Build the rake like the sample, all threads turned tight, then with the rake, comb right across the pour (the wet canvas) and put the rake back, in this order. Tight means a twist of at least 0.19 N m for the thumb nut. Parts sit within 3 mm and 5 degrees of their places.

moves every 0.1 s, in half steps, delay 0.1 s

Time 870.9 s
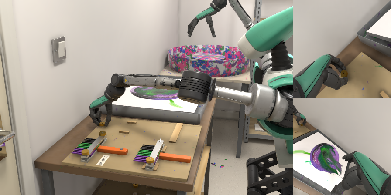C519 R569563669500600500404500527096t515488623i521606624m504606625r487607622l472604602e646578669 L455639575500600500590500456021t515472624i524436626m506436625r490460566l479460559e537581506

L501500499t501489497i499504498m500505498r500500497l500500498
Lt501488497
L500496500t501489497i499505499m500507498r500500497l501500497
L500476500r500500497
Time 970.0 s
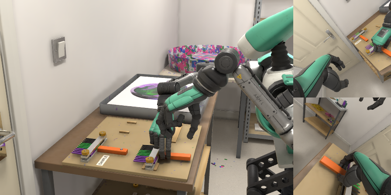C519 R516637505501600500474500403018t515532623i524565625m506565625r490540563l479539557e564594599 L520591444500600500596500472036t515479624i524427625m506427625r490460566l478461559e598603419

R501428513l500500498e504448507
R502438531r500500497l500500498e505464526
R500450550500504500500e505484543
R501466579496514496500r500501497l500501498e508496575
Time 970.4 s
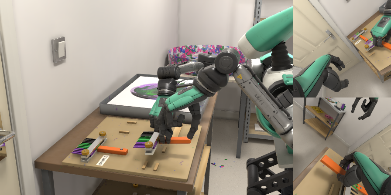C519 R516623508501600500474500403018t515531624i523564625m505564625r491540560l479540554e565585601 L520591443500600500596500472036t515479624i524427625m506427625r490460566l478461559e599603419

R502472603495526491500e518496599
R502476620493530490500e527494609
R503476625495528491500r499501499l500501499e537496608
R503476627496526490500e545498601
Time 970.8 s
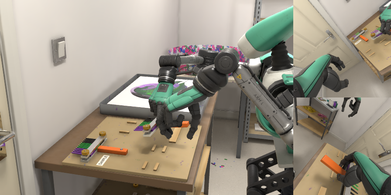C519 R516617527505600496460498408018t515531624i523564625m505564625r491541557l479541552e569584620 L520591444500600500596500472036t515479624i524427625m506427625r490460566l478461559e599603419

R503476627496526490500e550502596
R503476630496526490500r500501499l500501499e556500587
R503478630496526490500e561502580
R504474629495524491500e561504572
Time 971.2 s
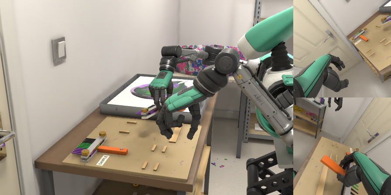C519 R517613554510599490443498418018t515531624i523564625m505564625r490542557l478542552e579584641 L520591443500600500596500472036t515479624i524427625m506427625r490460566l478461559e598603419

R504480629496524490500e561506564
R502478629496526490500e562504556
R502476629495526491500e564500549
R506484630493528493500e567504547
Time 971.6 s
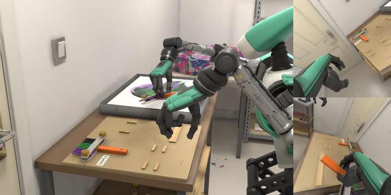C519 R518608581514598484429499430018t515531624i523564625m505564625r490542556l478542551e592585655 L520591444500600500596500472036t515479624i524427625m506427625r490460566l478461559e598603419

R507484629492530494500
R509488630490534496500
R509490630487536495500
R509492630487536495500
